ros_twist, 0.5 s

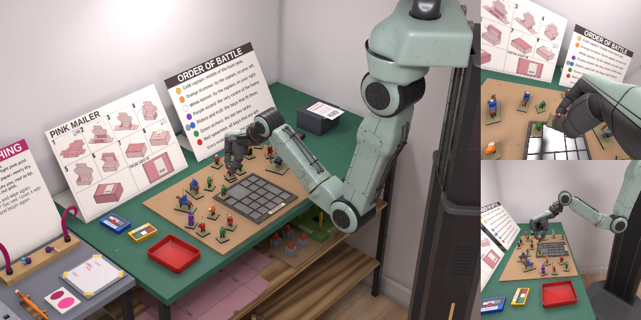R 499 -333 117, 21 6 -98, 46 -88 5, 1, tips 19 40 148, 22 68 150, 9 54 76, -13 52 67. Base. Camera 287 1518 1370, 8 -83 -55, -100 -9 -1

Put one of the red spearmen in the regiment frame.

twist: {linear: {x: -0.086, y: 0.110, z: 0.002}, angular: {x: 0.00, y: 0.01, z: -1.23}}
gripper: {position: 0.000}
thumb: {thumb_x: 0.000, thumb_y: 0.000, thumb_z: 0.000}
index: {index_x: 0.000, index_y: 0.000, index_z: 0.000}
middle: {middle_x: 0.000, middle_y: 0.000, middle_z: 0.000}
ring: {ring_x: 0.000, ring_y: 0.000, ring_z: 0.000}
cmd_vel: {linear: {x: 0.000, y: 0.000}, angular: {z: 0.000}}
